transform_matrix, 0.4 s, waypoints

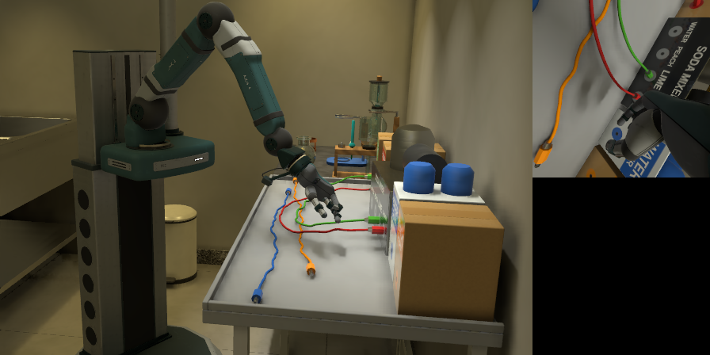R 645 98 105, 74 -45 -50, 25 88 -41, 18, tips 15 23 124, 15 70 125, 7 43 74. Base. Camera 1432 -1040 540, -64 73 -24, 75 66 2
matrix: -0.626 0.255 0.737 0.645 -0.173 0.876 -0.450 0.098 -0.761 -0.409 -0.505 0.105; gripper: 0.018; thumb: 0.015 0.023 0.124; index: 0.015 0.070 0.125; middle: 0.007 0.043 0.074
base: 0.000 0.000 0.000

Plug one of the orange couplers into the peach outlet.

matrix: -0.579 0.621 0.528 0.658 0.383 0.779 -0.496 0.033 -0.720 -0.085 -0.689 0.093; gripper: 0.019; thumb: 0.016 0.023 0.124; index: 0.015 0.070 0.126
